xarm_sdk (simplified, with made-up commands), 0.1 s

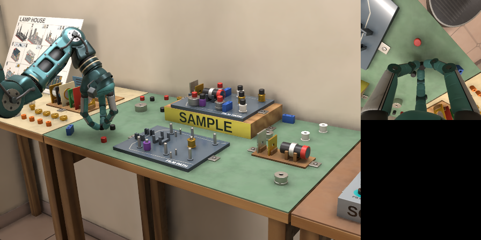R 467 -63 36, 0 0 -100, -10 99 0, 11, tips 0 -11 152, 14 8 152, -13 7 152. Base. Camera -397 -944 480, 77 54 -35, 56 -83 -6
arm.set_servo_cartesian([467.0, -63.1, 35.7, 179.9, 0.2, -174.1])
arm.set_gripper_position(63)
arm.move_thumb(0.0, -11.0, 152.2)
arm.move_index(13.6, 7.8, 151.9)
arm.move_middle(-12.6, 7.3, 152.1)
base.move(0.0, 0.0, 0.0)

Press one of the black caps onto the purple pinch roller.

arm.set_servo_cartesian([457.3, -106.3, 54.6, 179.9, 0.2, -174.1])
arm.set_gripper_position(0)
arm.move_thumb(0.0, -4.8, 149.4)
arm.move_index(5.7, 2.9, 148.0)
arm.move_middle(-3.4, 1.8, 147.0)
